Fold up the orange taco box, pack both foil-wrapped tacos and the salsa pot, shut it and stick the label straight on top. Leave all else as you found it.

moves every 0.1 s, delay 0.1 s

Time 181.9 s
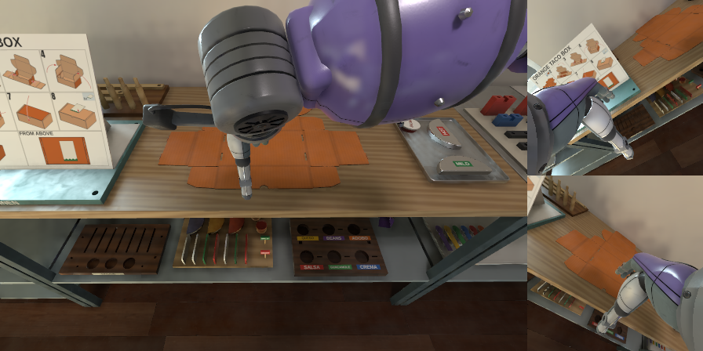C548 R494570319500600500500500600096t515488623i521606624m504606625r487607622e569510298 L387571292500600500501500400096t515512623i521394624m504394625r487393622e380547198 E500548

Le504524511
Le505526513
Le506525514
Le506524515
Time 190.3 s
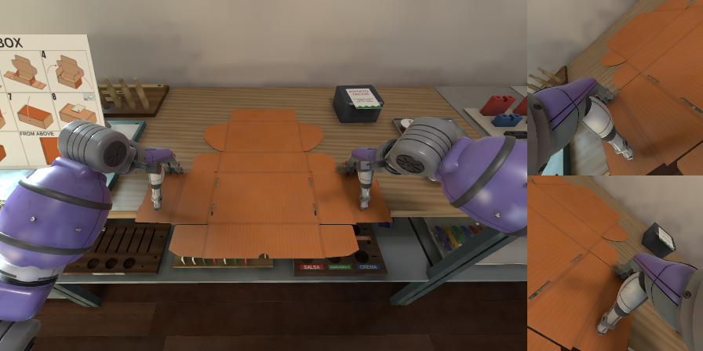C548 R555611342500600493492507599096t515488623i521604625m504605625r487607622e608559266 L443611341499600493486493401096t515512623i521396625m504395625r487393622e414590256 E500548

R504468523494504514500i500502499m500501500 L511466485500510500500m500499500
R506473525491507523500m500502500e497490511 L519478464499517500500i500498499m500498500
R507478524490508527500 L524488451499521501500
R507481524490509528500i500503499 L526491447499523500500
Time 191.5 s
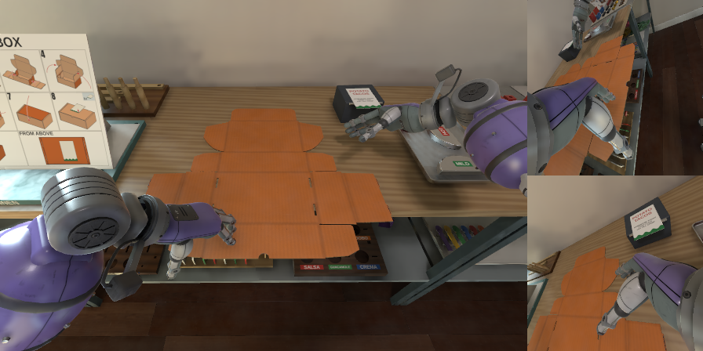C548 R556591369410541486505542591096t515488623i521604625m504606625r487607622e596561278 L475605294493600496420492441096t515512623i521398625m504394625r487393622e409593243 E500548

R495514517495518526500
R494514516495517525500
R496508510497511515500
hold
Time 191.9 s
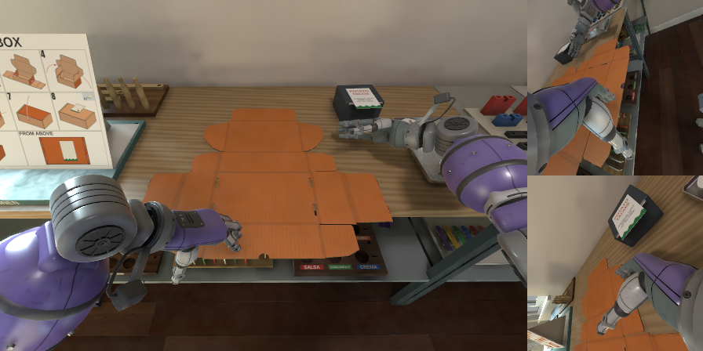C548 R553595376400506507509551586096t515488623i521604625m504606625r487607622e589570278 L476605293493600495419492442096t515512623i521398625m504394625r487393622e410593243 E500548

R501500500
hold
hold
Lt517492502i501491497m500496500
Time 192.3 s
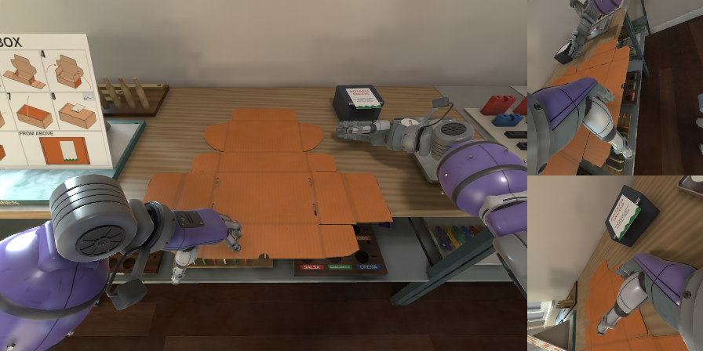C548 R553595377400504509510551585096t515488623i521604625m504606625r487607622e588571278 L475605294493600495419492442096t515512623i521398625m504394625r487393622e410593243 E500548

L500500500500501500500t548461497i502481491m500486497r499492498
Lt559431480i504467480m500473492r498479491
Lt538411460i505468477m501462482r496474486
Lt497418454i504475479r496473481
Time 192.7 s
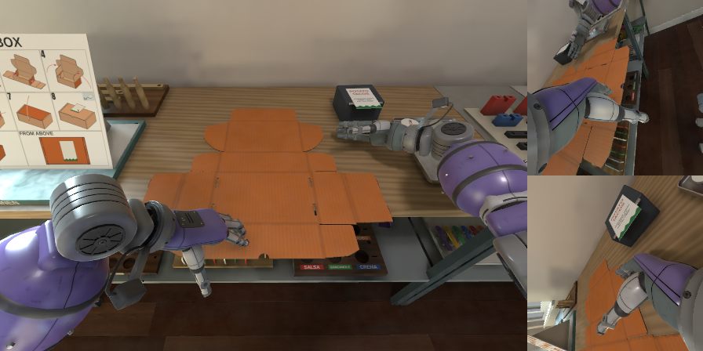C548 R553595377400505509510551585096t515488623i521604625m504606625r487607622e588571278 L475605294493600495418492443076t572465614i523375614m504373621r486379617e410593243 E500548

Lt478447468i502488488m500483488r497483486
Lt482478487i501495494m500492492r499489490
Lt490492496i501497496
L500503500m500499499
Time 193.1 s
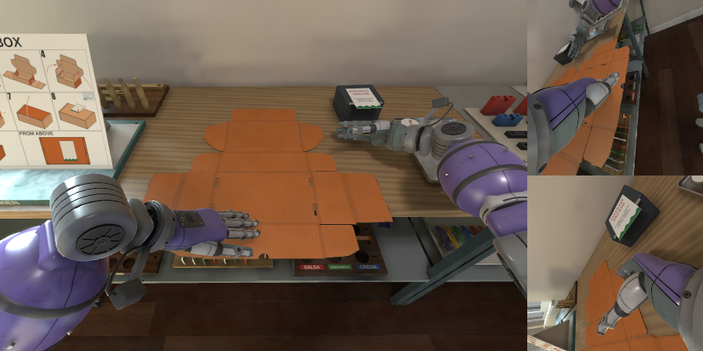C548 R553595377400505509510551585096t515488623i521604625m504606625r487607622e588571278 L475605294493600495419492443029t559398576i526360601m504348605r483356599e410593243 E500548

L499518501m500501500r500499498e501504487
L497532501i500497496r499498498
L498532500m500498497
L499523500t499500500
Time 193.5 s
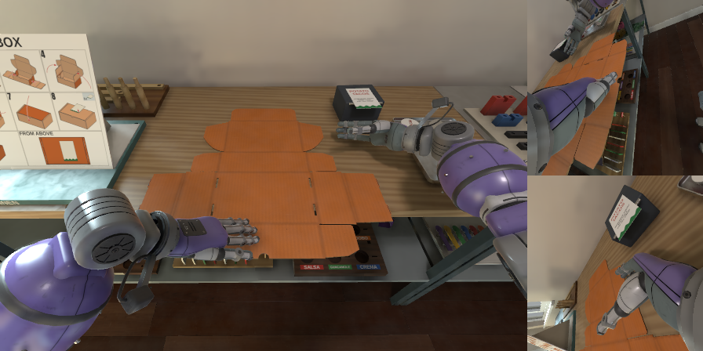C548 R553595377400505509510551585096t515488623i521604625m504606625r487607622e588571278 L475614294493600495419492443026t556396574i527360601m504350605r482355597e410594238 E500548

L500517500r500500499
R497500500 L500516500r500501501
R485500501500498500500 L500511500r500502502
R471500501500495500500
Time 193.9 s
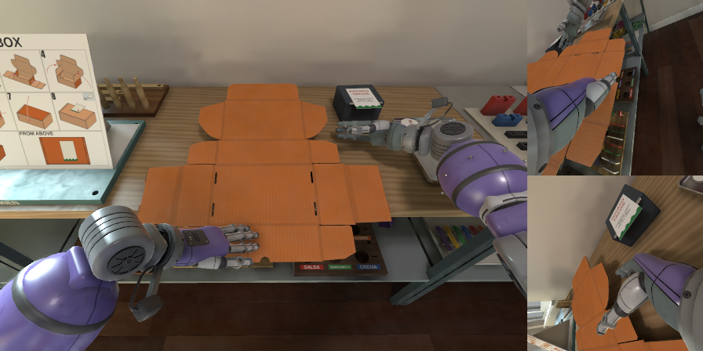C548 R553595377400505509510551585096t515488623i521604625m504606625r487607622e588571278 L475620294494600496419492443029t555396574i526360601m504346601r482354596e410595233 E500548

R463499502500494500500e489499509
R463499501500494500500 Lr500501501
R464499501500494500500
R466499501500494500500 L500498500m500501502
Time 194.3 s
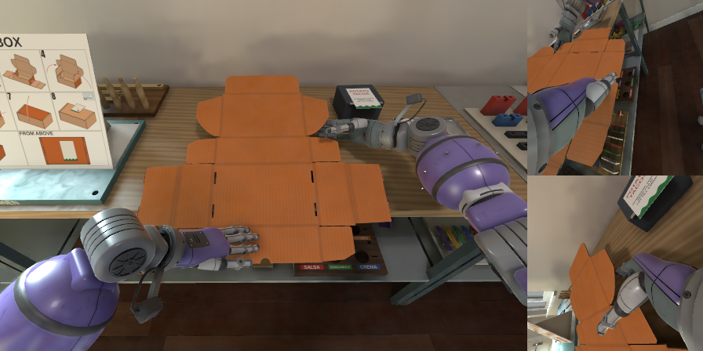C548 R538595377400505500502551586096t515488623i521604625m504606625r487607622e584571281 L475621294494600496418492443028t555396574i526360601m504346601r482355597e410595233 E500548

R478500501500496500500 L501489501500498500500
L503480503501496498500
Ri500502499 L509479512505491494500m500499499
L516486522508487491500m500498497
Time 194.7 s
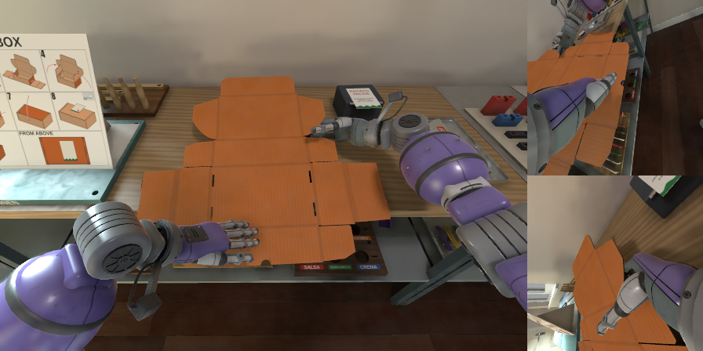C548 R530595377400504495498551586096t515488623i521604625m504606625r487607622e579571283 L476615295496600497421495439028t555396574i526359601m504347603r482355598e410595234 E500548

Ri500503499 L522498533511484489500
L526509541514483487500
Ri501505498 L521522538513486488500m500499498
L515533532511489491500
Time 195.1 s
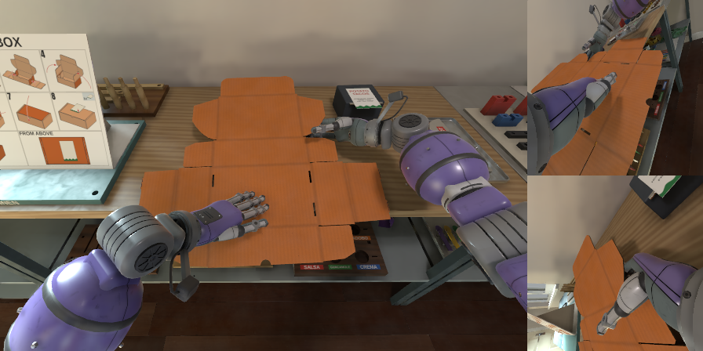C548 R530595377400504495498551586096t515488623i521606624m504606625r487607622e579571283 L486616310511598514438518424028t555396574i526359601m504347603r482355598e420600233 E500548

L507531519507494495500m500499498
R500498499501499500500 L502524507
R501488494507495500500 L500516501m498504504
R503478487515491500500 L499511500i500498497m498501501
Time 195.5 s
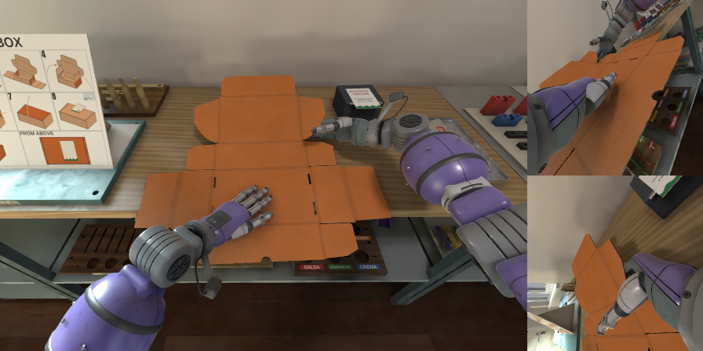C548 R530594377400504494497550587096t515488623i521606624m504606625r487607622e579571284 L489625317518595525445531422030t555396574i526358599m506345600r482354596e426604227 E500548

R506473477521487500500 Lm497505504
R507474469524486500500 Li501498497m497502501
R506478463524486499500 Li501498497m497503502r500503503
R505481458524487498500 Li501498496m497505504r500503504
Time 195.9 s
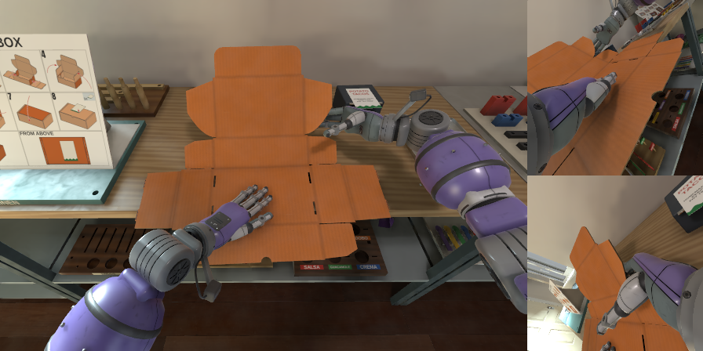C548 R533584365403509479481522596096t515488623i521607624m504606625r487607622e584573279 L489625317519594527446533423030t555396574i526357598m506344600r482353595e426604226 E500548

R504486455521488496500i501501500e523508473 Li501498496m497506504
R503492455517487494500e523503475 Li501499496m497503501
R502501457513483490500i501500500 Li501499496r500504505
R502509461511478485500i501498501 Li501501498m497505503
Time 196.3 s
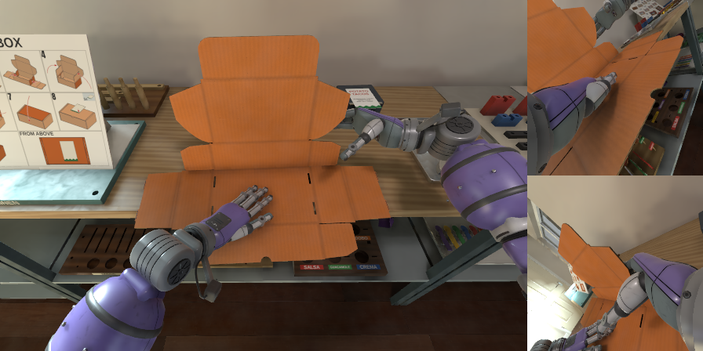C548 R535579346409524466464497593096t515488623i521609623m504607625r487607622e594577268 L489626317518595527445532423031t555396574i527356596m505344597r482353595e426604226 E500548

R502514469510476482500i500497501 Li501500497m497503503
R502518476509474480500 Li500501502m497503503r500504505
R500521483509475480500 L499504500i499501503m498502503r500504504
R499521489510476480500m500497501 Li499500503m499502504
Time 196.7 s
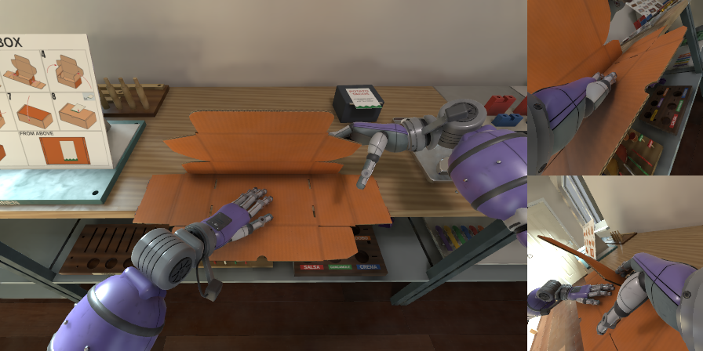C548 R537586333435551444434498575096t515488623i521606624m504608625r488607622e597573269 L489626317517595525445530422030t555396574i528356594m503346599r483354597e426604227 E500548

R498523493512478481500 Li499501503r500504504
R497522497512482484500 Li500501502m500502504
R497515499508489490500 Lm500503504
R499508499 Li500501501m500501502
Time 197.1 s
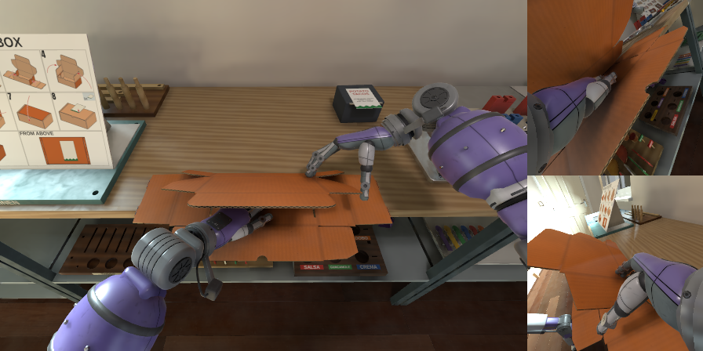C548 R537595330467574441416505554096t515488623i521606624m506607625r488607622e593569277 L489626317517595525445531422030t555396574i527356596m503346600r483355598e426604227 E500548

R499506498m497497501 Lm500503504
Lm501504504r499503503
Rm496496501 Lm501504505
L498503498
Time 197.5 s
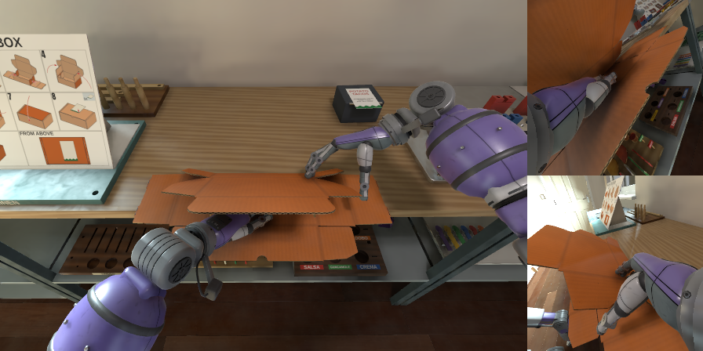C548 R537596330468575442415504553096t515488623i521606624m506608625r488607622e592568277 L489626318517595525445531422030t555396574i527356596m503346601r483355598e426604227 E500548

R499505498498499498500m496496502 L493495494i499501502m501504505
Rm496495502 L485487488
R499506497499499497500 L467487483499499501500i500501500r500501501e474489481
Rm496495501 L451492480500499500500i500499498m500499499r500498498e460480470
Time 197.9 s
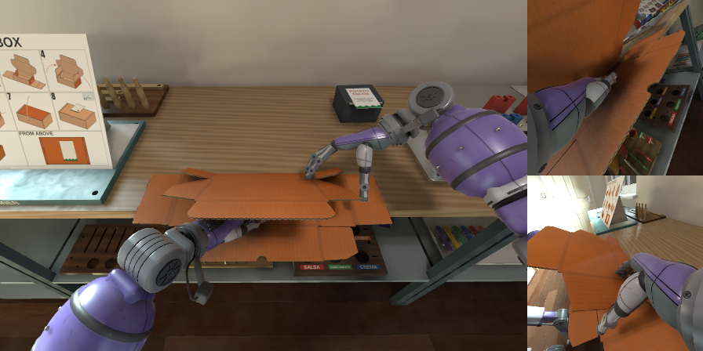C548 R537596330469575442415505552096t515488623i521606624m505607625r488607622e592568277 L484622314517596524445529422028t555396574i526357598m504349605r482358600e424603225 E500548

R500505497500499498500m496495501 L442497479501499499500m500498497
R500506497500499498500 L440498482501499499500i500498497m500497497r500498498
R500509496501498496500 L440498491500498500500
R499512495503497494500m497494502 L439498501498497501500
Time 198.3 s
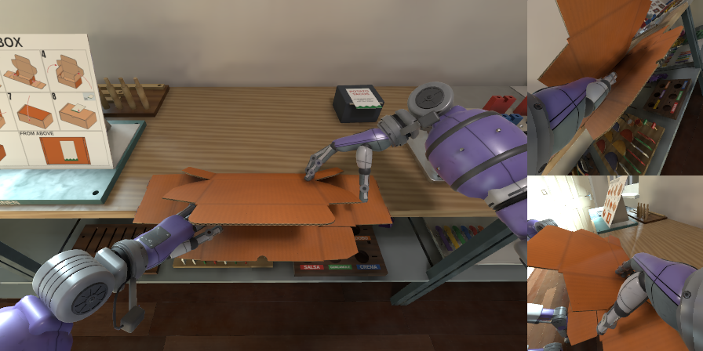C548 R537597330471577444414504551096t515488623i521606624m504608625r488607622e593568277 L460621306517595526447531421028t555396574i526359600m504347602r482356598e405591212 E500548

R499516493505497493500 L441497512497496502500
R500520491505496493500 L443498517496496503500e472467510
R500523490504496492500 L452503517497496502500e481477511
R498525489502495491500m494492503 L466511514498497501500e490488509
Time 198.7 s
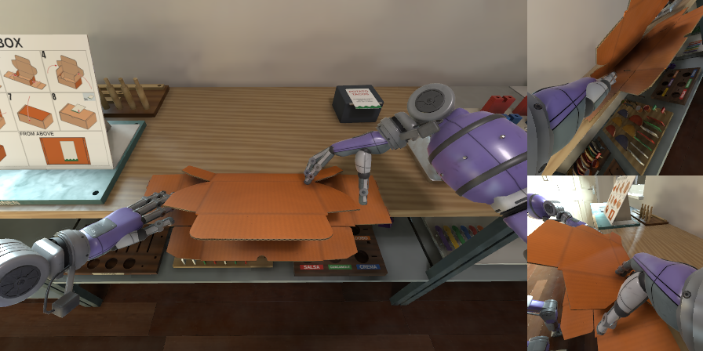C548 R537599329476585453412502548096t515488623i521606624m506609624r488607622e595569275 L436620310513596523450526417029t555396574i526359600m504346602r482356598e389575212 E500548

R498524490499496491500 L481516510e498499507
Rm493491505 L494518507499500501500
Rm493490505 L500513503
Rm493490506 Lm500500499
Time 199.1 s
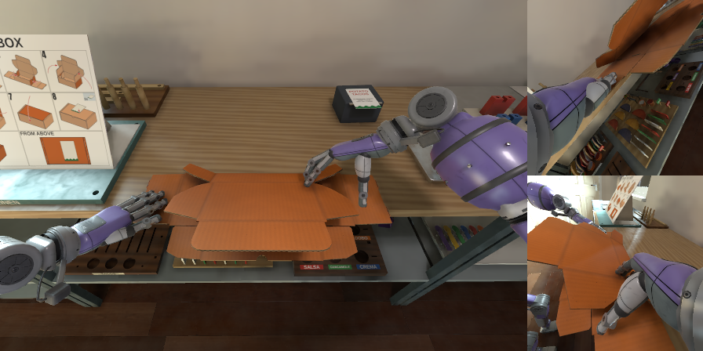C548 R537600329479589460412500547096t515488623i521606624m506609623r488607622e596570273 L429625314513597523452526416030t555396574i526357597m504345600r482355597e387572215 E500548

R498521493m493489506 Li501499499
Rm493488506 Li501499499m500502502r501501501
Rm492488506
Li501500499
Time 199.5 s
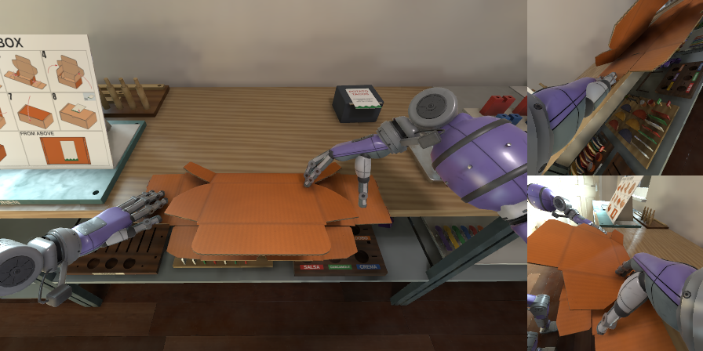C548 R537600329478589460411499546096t515488623i521606624m506608624r488607622e596570272 L429626314513596523452527417032t555396574i527355595m504344598r482354596e387572215 E500548

Rm492488505 Li500501500m500503504
Li500501500m500504505r500502503
Rm492488504 Li500501500m500504505
Li500501500m500505506r500502503
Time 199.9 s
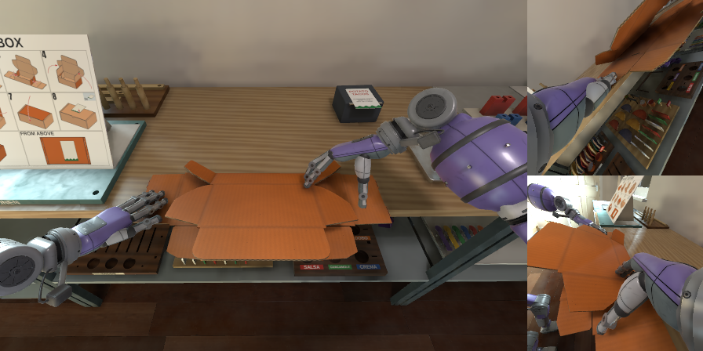C548 R537600329479589459411500546096t515488623i521606624m505607626r488607622e596570272 L429626314513596524452527417031t555396574i527356596m505344599r482354596e387572215 E500548

Li500500498m500505506r500502502
Rm492488503 Li500499497m499506506
Li500498496m499506506r500502502
Li501498495m499506506
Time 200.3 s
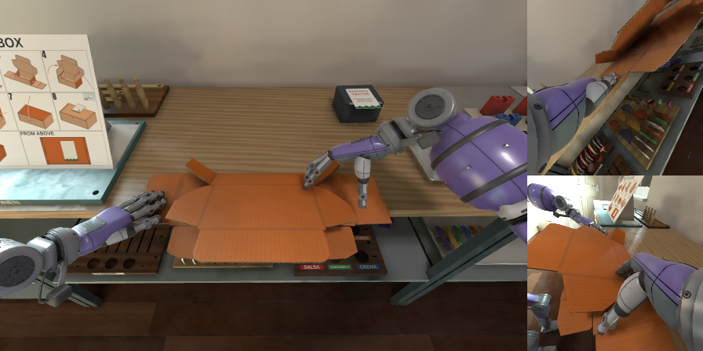C548 R537601328479589459411500546096t515488623i521606624m504607626r488607622e596570273 L429625314513596524452527417030t555396574i527356597m504345600r482355597e387572215 E500548

Li501497494
Li501497493m500506507
L500505500i500497493
Li500499498
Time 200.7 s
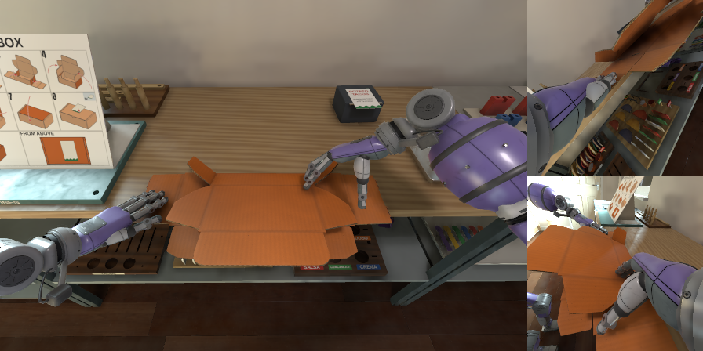C548 R537601328479589459411500545096t515488623i521606624m504606626r488607622e596570273 L429625314513596524452527417032t555396574i528353593m505345600r482355597e387572215 E500548

Li499502503m499507508
Rm493489502 Li499505508m499507509
Li499504505m499508509
Lm499507508
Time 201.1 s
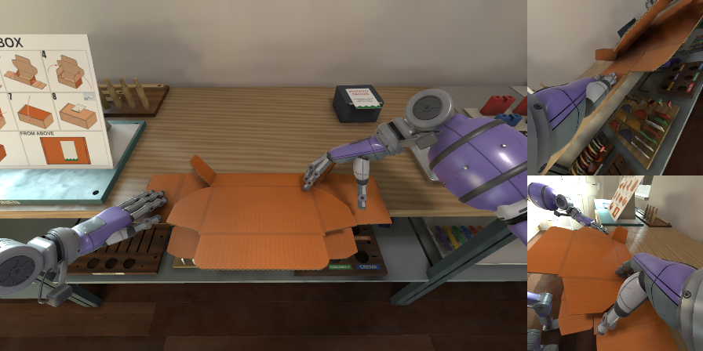C548 R537601328480589458411501545096t515488623i521606624m503606625r488607622e596570273 L429625314513596524452527417031t555396574i527356595m505345600r482355597e387572215 E500548

Li500501501m499509509r500502502
Li500501502m499508508
hold
Rm494490503
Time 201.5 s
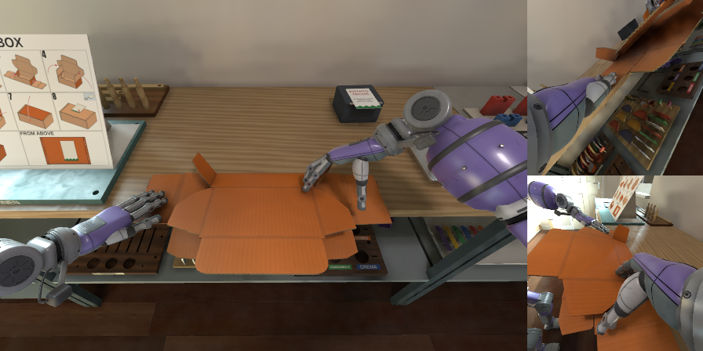C548 R537602328481588457411502545096t515488623i521606624m503606625r488607622e596570273 L429625314513596524452527417030t555396574i527356597m505346601r482356598e387572215 E500548

hold
Lm499508508
hold
R502510499494501496500m495490502 Lm499508509
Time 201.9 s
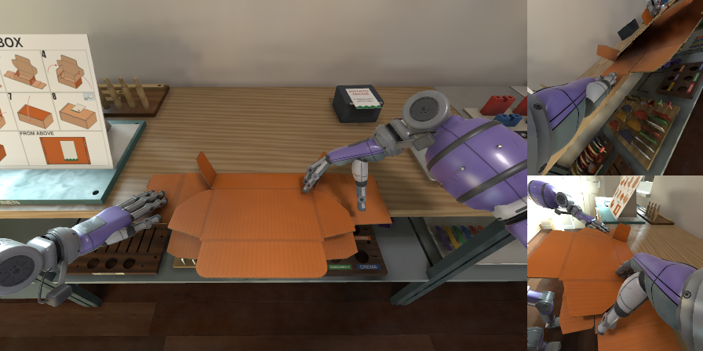C548 R537602327482588457410503544096t515488623i521606624m503606626r488607622e596570273 L429625314513596524452527417030t555396574i527357597m505346601r482356598e387572215 E500548

R503501503489503500500
R504491507484506504500 Lr500501501
R505483512483510508500 Li500501500m498508508
R504479516485512511500m497493501 Lm498509509
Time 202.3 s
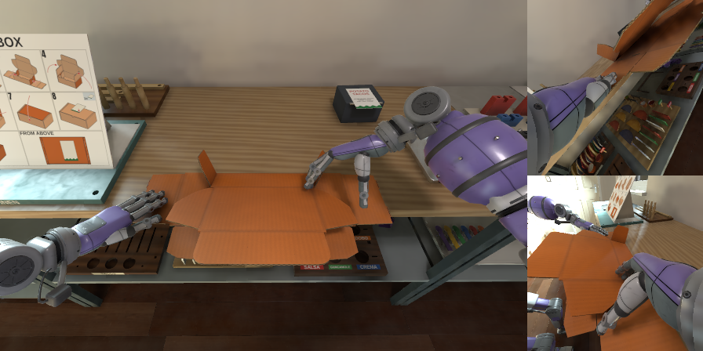C548 R538599328475580446412504548096t515488623i521606624m500601627r487607622e594569275 L429625314513596524452528417030t555396574i527357597m505346601r483356598e387572214 E500548

R503481519490515512500m500498500 Lm498508508
R502486522494519513500m501501499e502501497 Li500501502
R501494524496521513500m501503499e504506492 Lm499508508
R499500524498521513500m503507499e502510491
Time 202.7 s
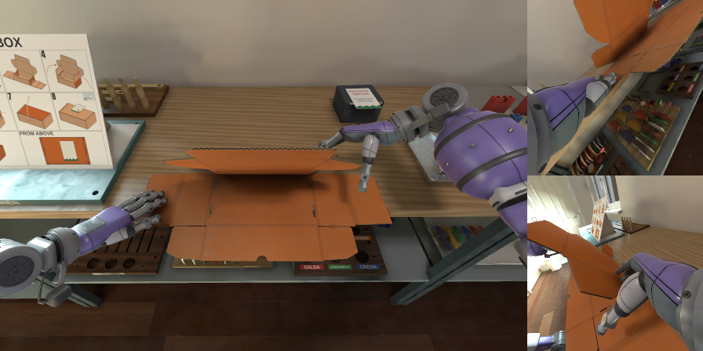C548 R538592337448566446426497567096t515488623i521606624m500598627r487607622e592569276 L429625314513596524452528417030t555396574i527357597m504346602r482356598e387572214 E500548

R497508522499519510500m502507499 Li501500500
R498511521500516507500m502506499
R506516521501513504500m502503499 Lm498508509r500500501
R515519521502510501500 Lr500500501
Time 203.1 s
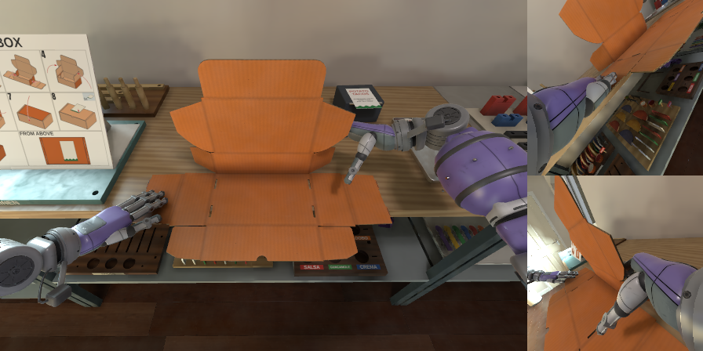C548 R536594346428557461446489583096t515488623i521606624m503606626r487607622e592573273 L429625314513596524452528417030t555396574i527357597m505346601r482356598e387572214 E500548

R529517519503506496500 Lm498509509r500500501
R539512514504503492500 Lm498508508r500499499
R548508510505501488500 Lr500500499
R546506506505499488500 Li500500501m498509509r500501500
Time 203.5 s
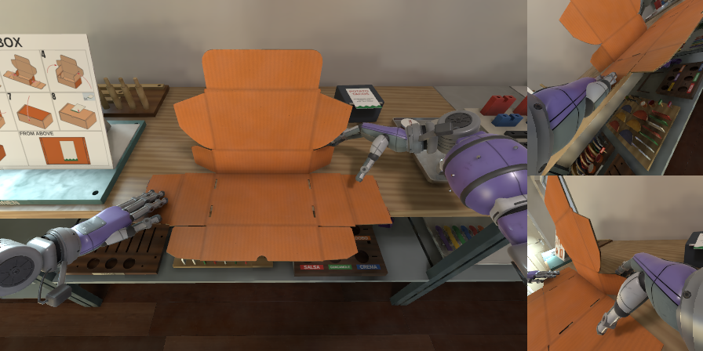C548 R550600354429564470452488587096t515488623i521606624m504607625r487607622e591572275 L429625314513596524452528417030t555396574i527356597m504346601r482355598e387572214 E500548

R530502504503499492500 Lr500500499
R511501502 Lr500501500
Li499502502
Lr500500501
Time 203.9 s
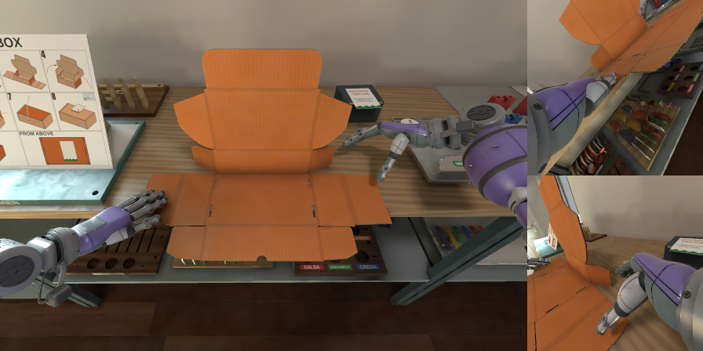C548 R561601355436571472450489586096t515488623i521606624m504607625r487607622e593567277 L429625314513596524452528417030t555396574i527356597m504346601r482355597e387572214 E500548

hold
Li500500499
Li500501500
R499501501
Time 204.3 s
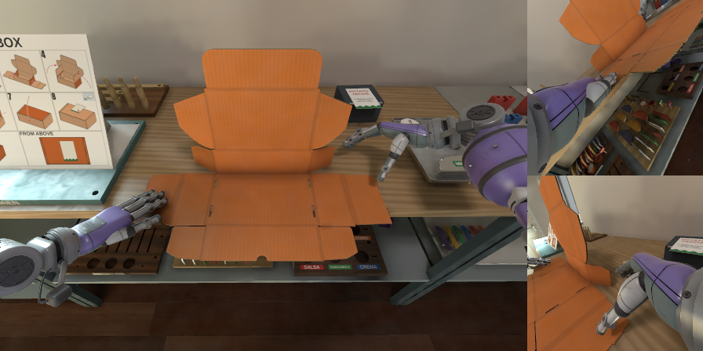C548 R561601355436571472450489586096t515488623i521606624m504607625r487607622e593567277 L429625314513596524452528417030t555396574i527357597m504346602r482355597e387572214 E500548

Li499501501
Li499500500m499510510
Lr500501500
hold
R505495491501499496500 L499497495i500500501r500500499
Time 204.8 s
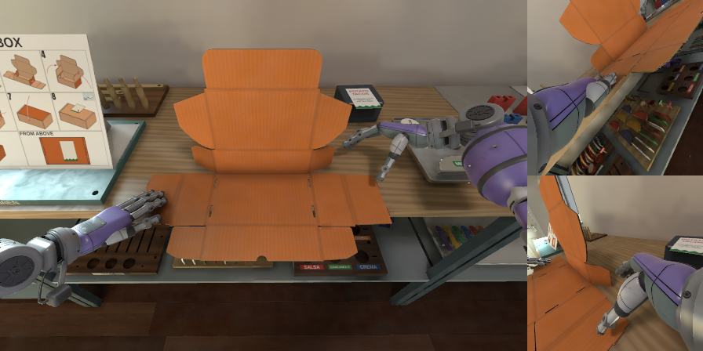C548 R560602355436571472450489586096t515488623i521606624m504607625r487607622e593567278 L429625314513596524452528417030t555396574i526357596m504346602r482355597e387572214 E500548

R515485474501498489500 L499481490497503501500i501500501
R518479460503494484500t500505501i500493501m500495500r500495500e541490461 L504474476498507501500r500499500
R510478456507489481500 L513481458500511499500m500499500e490471474
R498484461511483481500t500505501m500495500r500495500 L518492444501514498500m501493493e499478460
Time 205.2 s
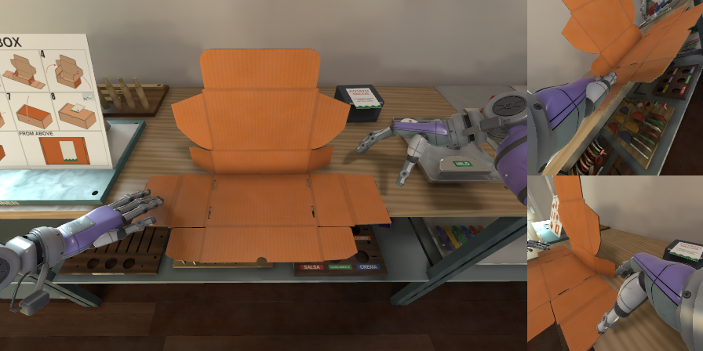C548 R566596344451582471444495583096t515490624i521601625m504604625r488604622e603565268 L430618307514596522446526420025t555396574i527357597m503356611r482354596e384566212 E500548

R485491471514478483500t500503501m500499500r500496500 L520500439502516497500m501492492r500501501e507485454
R475498480515475485500t500508501i500496501m500498500 L522505439503516497500m501495494
R470501485516474486500t500502500i499500500m500497500 L524509441503516497500
R463503490517475487500i500501500 L527515453502514497500
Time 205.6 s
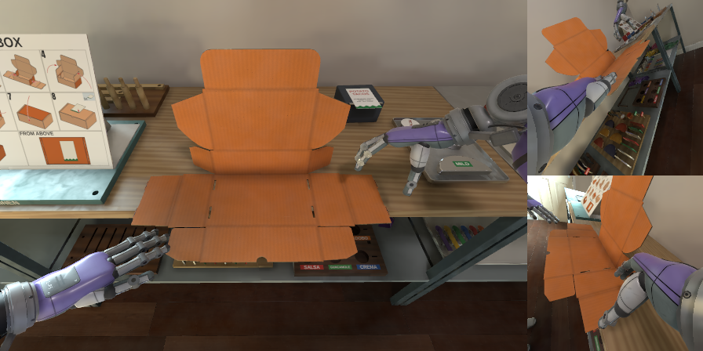C548 R561593332481596480420497560087t515497625i521597626m504601625r488599622e611561260 L439618282523595522431532435029t555396574i527357597m504347603r482355598e386559193 E500548

R455507497517477490500i500502500 L532523473501510498500
R450510505515480493500 L534530491500507500500
R448512512514484496500 L535532499499505501500
R448512515513486497500 L532527507499503501500
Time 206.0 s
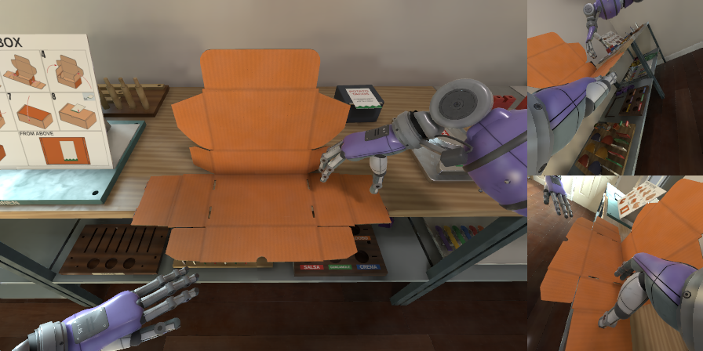C548 R542596333498600500405498531088t515496624i521599626m504599625r488599622e605565266 L453628272527594520423534445029t555396574i527357597m504347602r482355598e391563188 E500548

R446513515513486498500 L529518517
R451514515512488498500 L524508526499500500500
R458519515511490499500 L520502531e519535522
R471523513508492499500 L514500526499499501500e516527518
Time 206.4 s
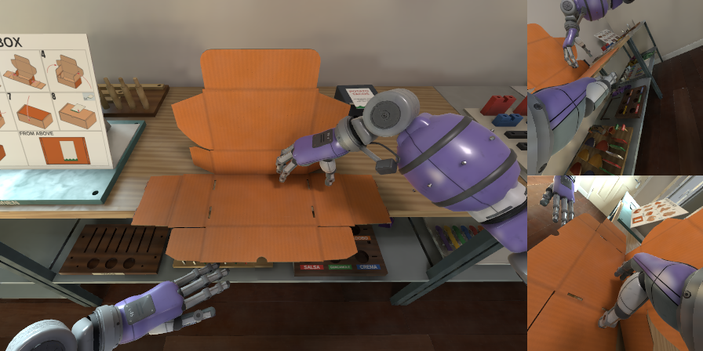C548 R523601339500599516401498514088t515496624i521599626m504599625r488599622e592571275 L463635279526595519422532446029t555396574i527357597m504347602r482355598e396577197 E500548

R486525509504495499500 L507499513e508513509
R496523505501497498500 L502499503e502502502
R499520501500498497500 Le500499500
R500513500500498498500 L500493500
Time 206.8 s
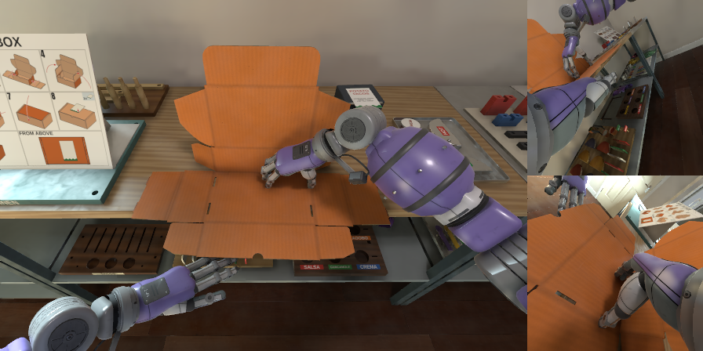C548 R515611344500597523400499505088t515496624i521598626m504599625r488599622e585575278 L466635285525595518422531445029t555396574i527357597m504347602r482355598e400584202 E500548

R501513499 L500483501500501500500
L502474502500502500500
R502512500499500497500 L507472504
L512472507
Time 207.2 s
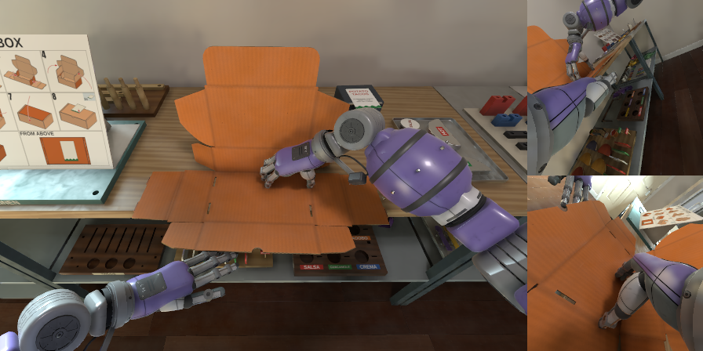C548 R515612344500597524400499503089t515495624i519598626m504599625r488599622e584575278 L467628285525595517421530447029t555396574i527357597m504347602r483357600e398582203 E500548

R502512499i503500499 L516473511
L516475514500500500500
Ri504500500 L515477517499500501500e512517525
L514477520498499503500r499497496
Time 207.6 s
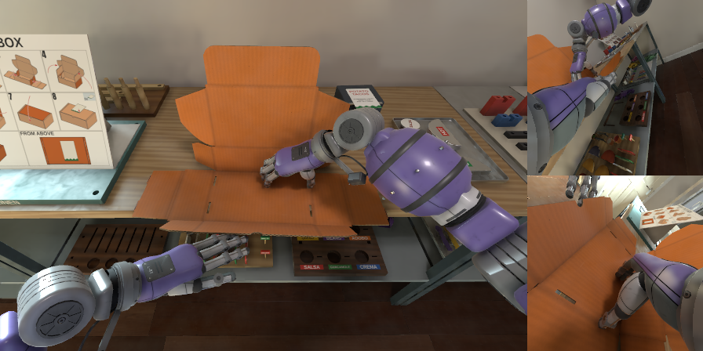C548 R515612344500597524400499503089t515495624i519599624m504599625r488599622e584575278 L473618289525595517421530447029t555396574i527357597m504347602r484359602e400586208 E500548

Ri505500501 L513478522496498506500r497493491
L511480525494494508500
Rt499500501 L510482528491488511500r496493492
Ri505499501 L510488528489485513500r495493492
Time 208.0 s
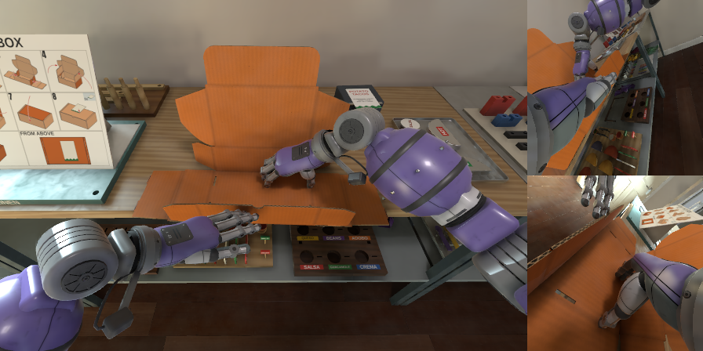C548 R515612344500597524400499503089t515495624i520599625m504599625r488599622e584575278 L477610297514598510422518440029t555396574i527357597m504347602r486359601e406593224 E500548

Ri506499501 L509497527487485515500r494494493
L506503521489489512500r493495494
Rt500503501i502496501m500498500 L503502512494494507500r493496495
R501512498t500512502i501491501m500496500 L500501504498497502500r493496495
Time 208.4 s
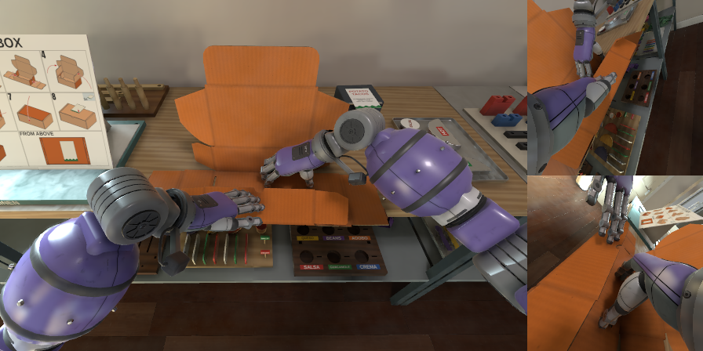C548 R515612344499597524400498504089t515495625i520599625m504599625r488599622e584575278 L480608305496600496432495427029t555396574i527357597m505347602r485355596e417596247 E500548

Rt501521502i501486502m500493500 L499502503r493496495
Rt501523502i502485502 Lr492496495
Rt502519501i502487502m500497500
Rt502510501i502489501m500501500r500493500 L495501498503503496500r493498497
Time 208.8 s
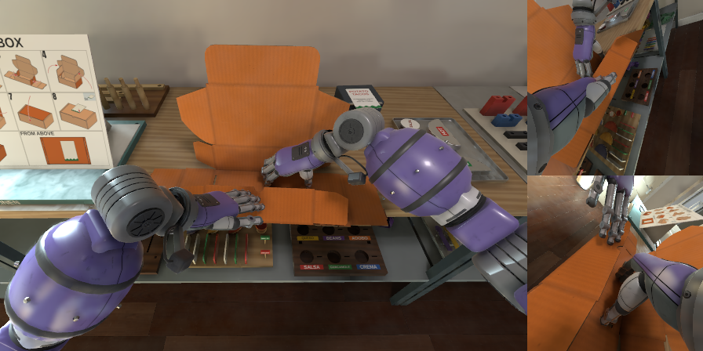C548 R515612344500597524400499504080t513501626i518598625m504592625r488599622e584575278 L480608305496600496433494426029t555396574i527357597m505347602r482353595e418597248 E500548

Rt502502500i503493501m500503500 L486499488509509489500
Rt502501500i503494501r500494500 L476502479512513486500r497501501e460488438
Rt502500500i503495501m500502500 L470509474511515486500e456477430
Rt502499500i503497501m500502500 L466512475508516490500r499502502e457467441
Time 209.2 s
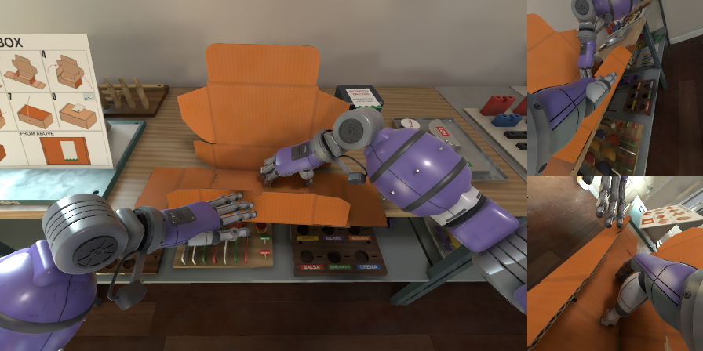C548 R515612344500597524400499503082t513499625i518597625m504594625r488592622e584575278 L474608300511599509424514437029t555396574i527357597m504347602r478351593e409594233 E500548

Rt502498500 L462510477504516495500r500502503e459460461
Ri503498501 L461505480500517500500r503502503e465460480
Rt502497500m500501500 L460502481498518504500r505502503e471462490
L469500486497514504500r504501501e480472496
